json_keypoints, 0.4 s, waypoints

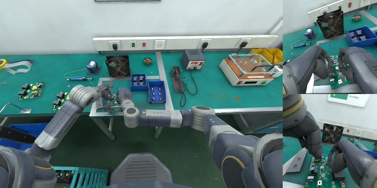R 487 126 57, 41 47 -78, 91 -14 39, 0, tips 18 40 107, 19 51 107, 7 44 65, -10 43 58, -22 41 53. L 478 160 69, 7 -32 -94, -96 -26 2, 0, tips 18 -40 107, 19 -50 108, 7 -45 64, -10 -42 57, -22 -41 52. Base. Head -2 54. Camera 106 -2 606, 58 -2 -81, -4 -100 0
{"right": {"points": [437.3, 69.4, 150.0, 477.4, 127.7, 52.6, 495.6, 124.9, 60.4], "thumb": [17.5, 39.8, 106.6], "index": [19.5, 50.6, 107.4], "middle": [6.7, 44.0, 65.2], "ring": [-10.4, 42.5, 58.1], "little": [-21.8, 41.1, 52.6]}, "left": {"points": [469.9, 199.3, 182.2, 468.5, 157.8, 69.1, 487.8, 163.1, 68.7], "thumb": [17.6, -40.0, 107.0], "index": [19.3, -50.1, 108.0], "middle": [6.8, -44.5, 64.1], "ring": [-10.1, -42.0, 57.2], "little": [-21.6, -40.8, 52.4]}, "base": [0.0, 0.0, 0.000], "head": [-0.040, 0.948]}

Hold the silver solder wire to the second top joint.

{"right": {"points": [437.4, 69.3, 149.9, 474.8, 128.0, 51.3, 498.4, 124.4, 61.5], "thumb": [17.5, 31.8, 106.6], "index": [17.5, 61.6, 107.5], "middle": [6.7, 43.2, 72.1], "ring": [-10.4, 40.5, 65.1], "little": [-20.8, 38.8, 59.7]}, "left": {"points": [469.9, 199.6, 182.3, 468.4, 158.1, 69.3, 487.9, 163.4, 68.9], "thumb": [18.5, -45.0, 104.5], "index": [19.9, -46.0, 105.4], "middle": [6.8, -44.5, 64.5], "ring": [-10.6, -41.5, 57.5], "little": [-21.3, -40.7, 52.8]}, "base": [-0.1, 0.0, 0.000]}
